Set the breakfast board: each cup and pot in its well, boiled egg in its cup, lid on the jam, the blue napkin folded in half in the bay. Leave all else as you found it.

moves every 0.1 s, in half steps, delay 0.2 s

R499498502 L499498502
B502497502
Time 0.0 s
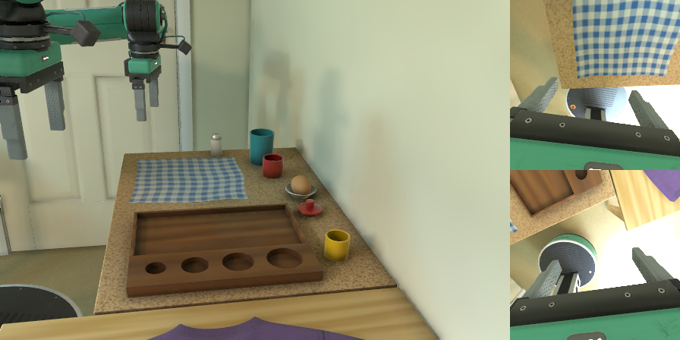C523 R428560408500600500497500400110e361518345 L439581523501600500497500400110e421538614

B506489506
B511478511
B516467516
B521459520
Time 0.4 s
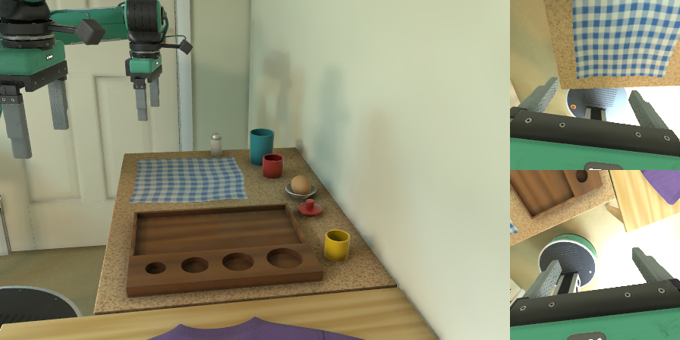C523 R430559407500600500498500400110e364518343 L440581522501600500498500400110e422538613

B525452524
B527447526
B528446527
B529445528
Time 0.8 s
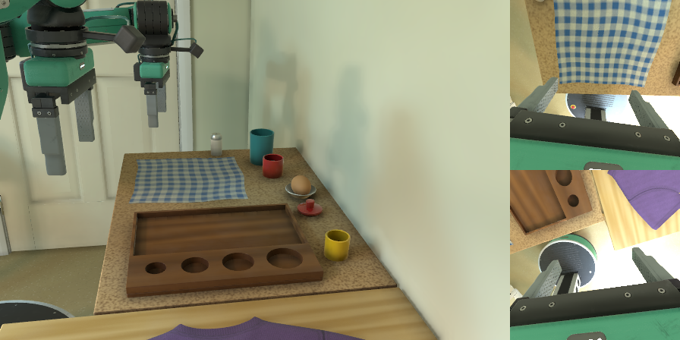C523 R446560395499600500505500400110e382518329 L449581510501600500505500400110e423538601

B528446527
R498498500 L498500500 B526451525
B523457522
B518465518
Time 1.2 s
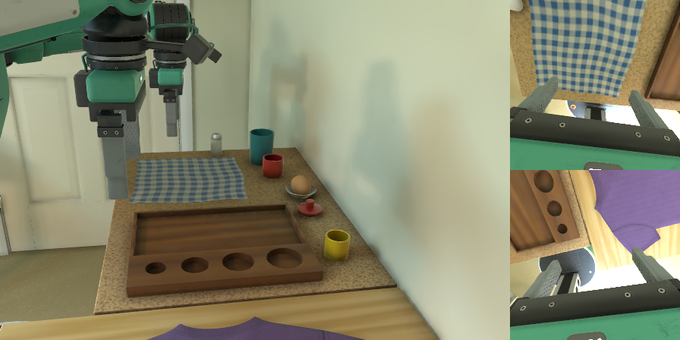C523 R467560381499600501513501401110e408518310 L460581497501600500513500401110e426538585

B513474513
B508484508
hold
hold
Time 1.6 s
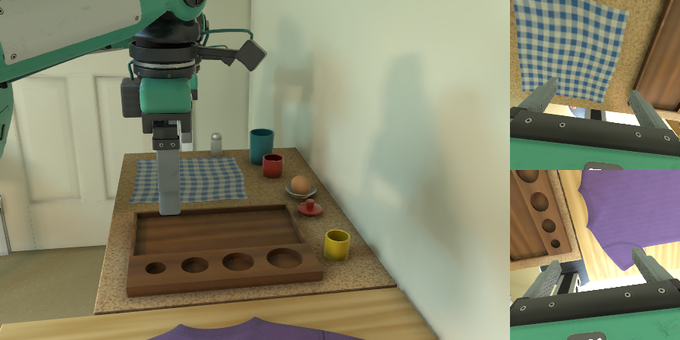C523 R480560375499600501518501402110e427518300 L467581489501600500518500402110e429538576

hold
hold
hold
L509500514500502500500
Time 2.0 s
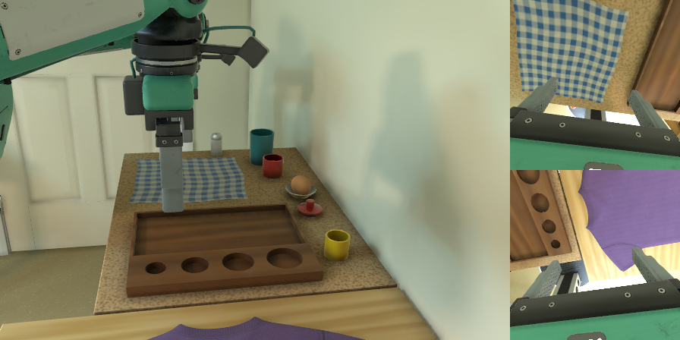C523 R480559375499600500519500402110e429518299 L466581490501600500519500402110e430538575

L520502531500504500494
R496496504 L533504546500506500500
L546506559500508500489
L554506569500510500500
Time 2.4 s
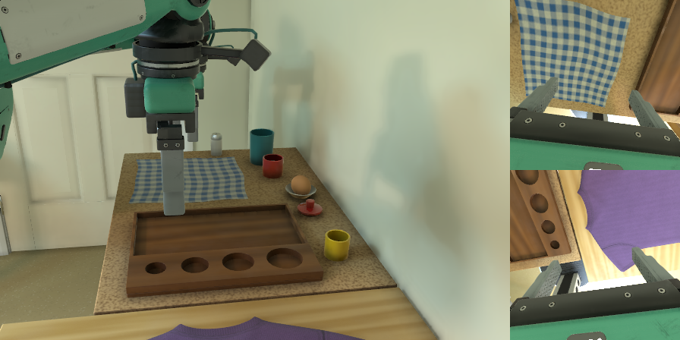C523 R480560375499600501519501402110e429518298 L470581494500600500516500401104e429539576

L558506573500512500495
L561508577500512500500
L561508579500512498496
L561508577500512498500e492500506
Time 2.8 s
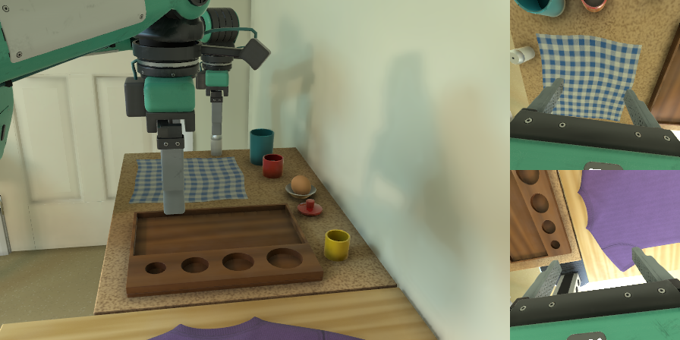C523 R480560375499600500519501402110e429518299 L483583509500600500508500400094e424540580

L560508575500510500497e500500500
L556510569500510500500e502502498
L552514565502510498496
L543516554502508498500
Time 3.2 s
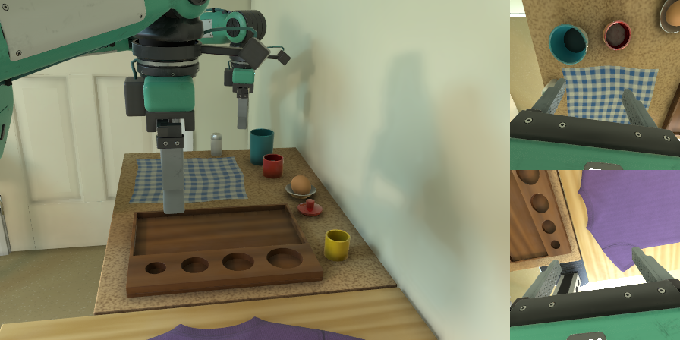C523 R480560375499600500519501402110e429518299 L497585526499600499500499400087e423541581

L532518540500506500500
L520518527500504498500
L509518514502502498500
L502510506
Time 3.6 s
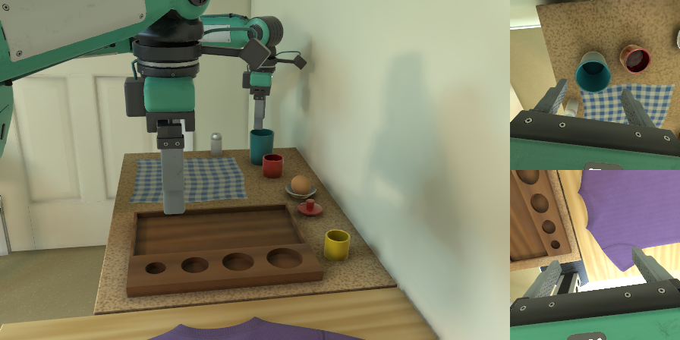C523 R480560375499600500519501402110e429518298 L506589536499600499494499400083e424543580

hold
L498498500
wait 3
L496498500
hold
L496496500
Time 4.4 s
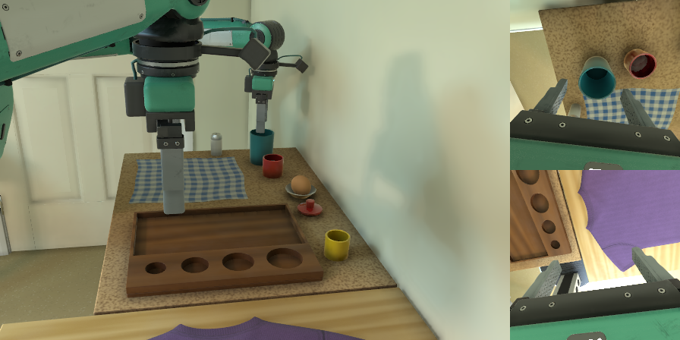C523 R480560375499600500519501402110e429518298 L507591538500600500493500400083e424544580

hold
L498498500
hold
L500506500
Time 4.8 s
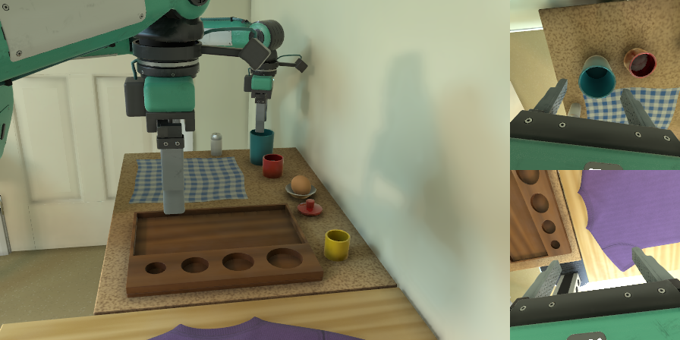C523 R480560375499600500519501402110e429518298 L507591538500600500493500400083e424544580

L502520496
L504534496498500500500
L502542498
L500538500
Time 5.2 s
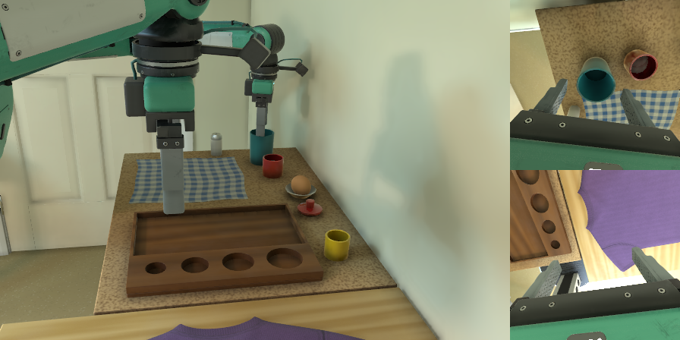C523 R480560375499600500519501402110e429518298 L507594537500600500493500400083e424545580

L498528500
L496518500
hold
hold
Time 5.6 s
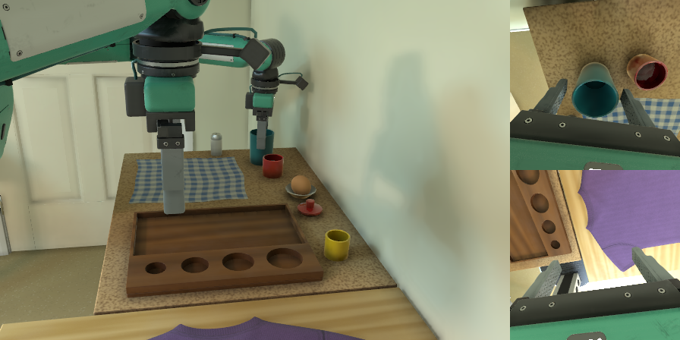C523 R480560375499600500519501402110e429518298 L508602537500600499493499400083e424549580

L498496500500500500467
hold
L500498500
hold
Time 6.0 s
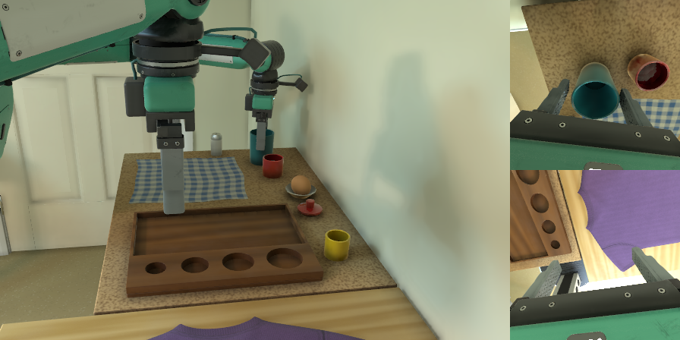C523 R480560375499600500519501402110e429518298 L508602537500600499493499400066e424549580

hold
hold
L498484500e500490500
L498466500e504482498
L498446498e504474498
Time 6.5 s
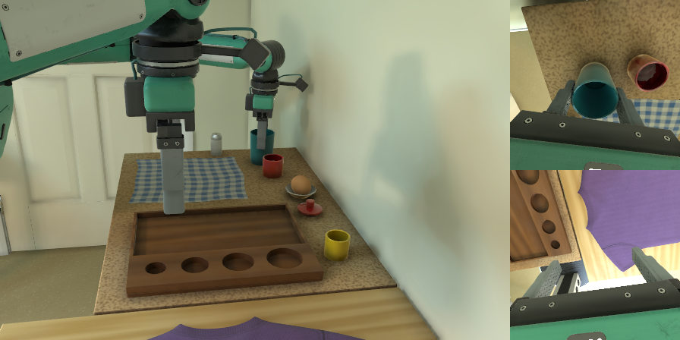C523 R480560375499600500519501402110e429518298 L508602537500600499493499400061e424549579

L500432492
L501420476
L501416456
L504436432
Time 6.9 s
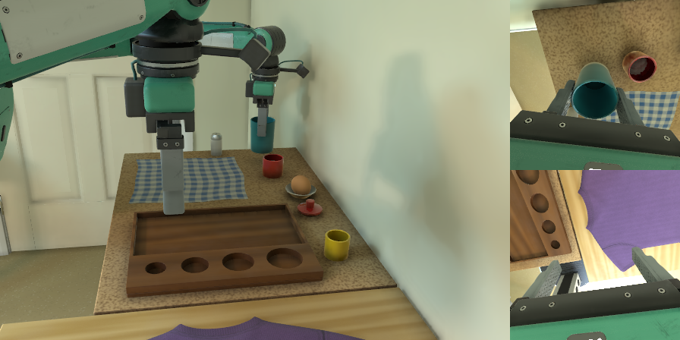C523 R480560375499600500519501402110e429519299 L508592536500600499493499400061e425544579

L507458409
L508486399e543488449
L508502395
L506508395
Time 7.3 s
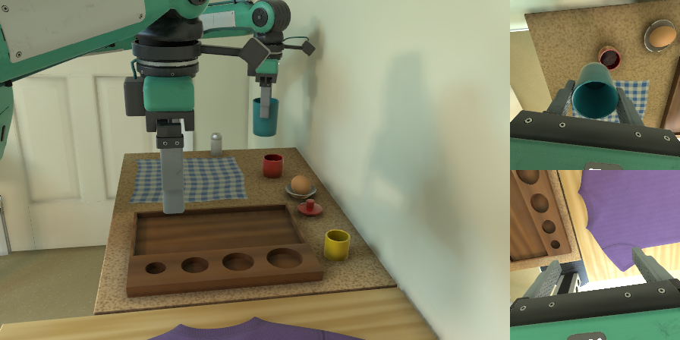C523 R480560375499600500519501402110e429519299 L509578522500600500493500400061e432538572

L506510395
L506512395
L506512397e540504430
L506512397e540498424
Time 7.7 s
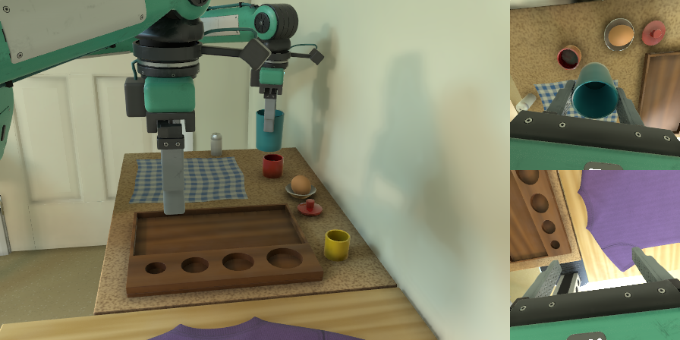C523 R480560375499600500519501402110e429518299 L511580498500600500493500400061e442538559

L506510395500502498500
L506510395
L506512397
L506512397500500500500
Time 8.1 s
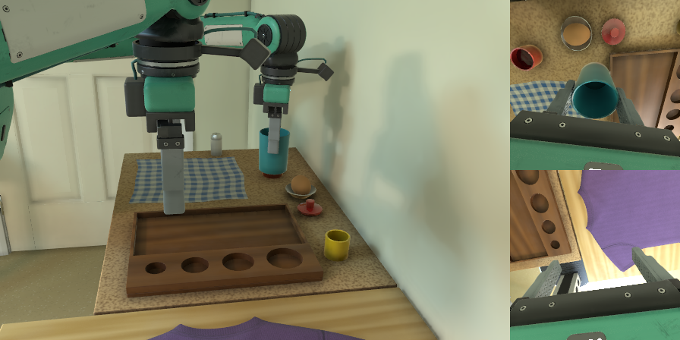C523 R480560375499600500519501402110e429518299 L513583474500600500493500400061e450538543

L506510397e522500403
L506510395e516498401
L506510397e510502399
L506514401e506506395
